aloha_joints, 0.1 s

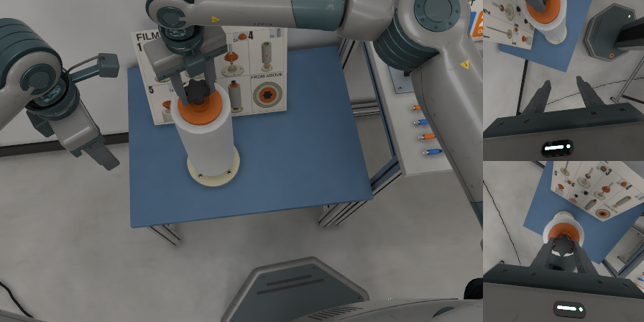R joints 105 -9 -91 68 -75 92 -118, 580 188 423, 0 0 -100, 28 -96 0, 49. L joints 124 65 -102 118 111 -100 -13, 474 369 476, 0 0 -100, -92 -39 0, 66. Torso joints 662. Camera 179 165 1096, 33 -5 -94, -19 -98 -1
[2.165, 1.132, -1.785, 2.068, 1.940, -1.739, -0.230, 0.52, 1.832, -0.163, -1.592, 1.195, -1.309, 1.601, -2.064, 0.38, 0.662]

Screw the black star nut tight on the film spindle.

[2.166, 1.131, -1.784, 2.067, 1.942, -1.740, -0.229, 0.52, 1.869, -0.163, -1.647, 1.199, -1.254, 1.559, -1.507, 0.31, 0.661]
